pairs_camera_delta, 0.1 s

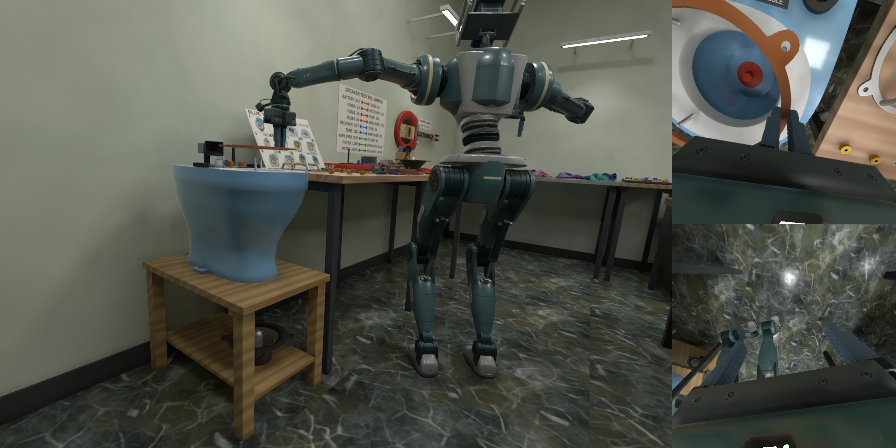R 836 -441 1647, -5 98 17, 100 4 4, 110. L -196 -270 1176, -5 98 18, 60 -12 79, 11. Base. Camera 846, 5 -98 -18

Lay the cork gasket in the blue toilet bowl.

R: position x=+0 y=+0 z=+0 rotation rx=+0.0 ry=-0.1 rz=-0.1 | L: position x=-1 y=+15 z=+4 rotation rx=-0.1 ry=+0.0 rz=+0.1 grip=-11
